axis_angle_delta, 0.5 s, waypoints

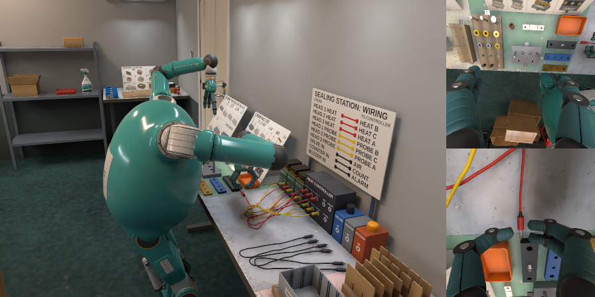R 359 19 41, 0 -1 -100, -100 -1 0, 21, tips 0 -19 129, 12 18 130, -12 19 130. L 300 360 337, 0 0 -100, 0 -100 0, 126, tips 0 75 145, 12 -74 147, -12 -74 147. Base. Camera -164 -1268 733, 29 89 -34, 95 -31 1

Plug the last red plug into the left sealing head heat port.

right position: 0.0 0.0 -4.4; rotation: -0.02 0.03 -1.00 1.3; gripper: 2.0; thumb: 0.0 0.0 0.0; index: 0.0 0.0 0.0; middle: 0.0 0.0 0.0
left position: 0.0 0.0 0.0
base: 0.0 0.0 0.0
